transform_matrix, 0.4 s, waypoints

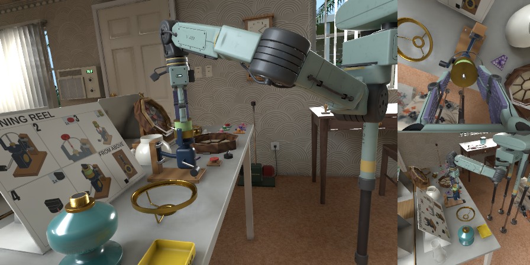R 729 -64 204, 0 0 -100, 14 -99 0, 57. Camera 653 715 306, 4 -98 -20, -100 -2 -8
matrix: 0.990 0.140 -0.005 0.729 0.140 -0.990 0.001 -0.064 -0.005 -0.001 -1.000 0.204; gripper: 0.057

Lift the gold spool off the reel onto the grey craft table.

matrix: 0.999 0.055 0.002 0.720 0.055 -0.999 0.000 -0.066 0.002 0.000 -1.000 0.297; gripper: 0.045
